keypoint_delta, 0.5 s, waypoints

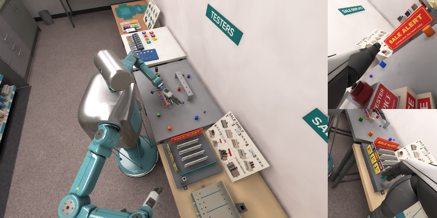R -75 927 53, 0 100 0, 54 0 84, 96, tips 15 -12 123, 24 105 124, 4 106 125. L 47 1065 792, 35 89 -28, -66 45 61, 30, tips 55 -104 74, 27 -144 97, 5 -154 102. Base. Camera 1114, -2 83 56, 100 2 0

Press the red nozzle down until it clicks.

R502499501500501501500501501t500500500i499500500m500500500 L496519504503496489497497496t500500500i500500500m500500500 B500500500
